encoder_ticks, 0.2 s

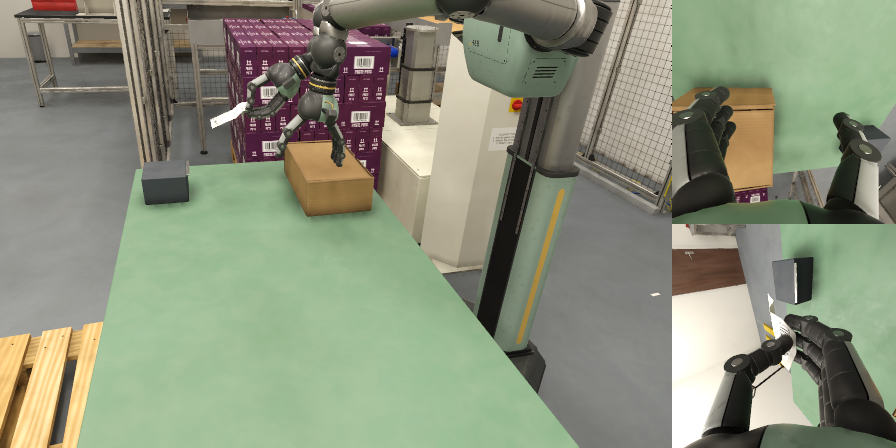R joints 98 25 -107 95 -50 -43 -30, 737 -73 239, 81 4 -59, -59 -1 -81, 0, tips 0 1 140, 23 10 147, 0 13 148, -23 10 147. L joints 105 22 -112 87 -71 5 -24, 619 123 180, 17 1 -99, 99 2 17, 120, tips 0 69 145, 23 -68 146, 0 -68 147, -23 -67 146. Torso joints 814. Base. Camera 838 1181 587, -23 -85 -48, -97 24 4
3163,2328,829,3129,1474,1557,1704,0,0,1,140,23,10,147,0,13,148,-23,10,147,3239,2301,779,3042,1240,2106,1779,120,0,69,145,23,-68,146,0,-68,147,-23,-67,146,814,0,0,2048

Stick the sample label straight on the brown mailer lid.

3162,2330,847,3160,1425,1549,1741,0,0,6,137,23,9,147,0,5,145,-23,10,147,3239,2301,779,3041,1239,2107,1779,120,0,69,145,23,-68,146,0,-68,146,-23,-68,146,813,0,0,2048
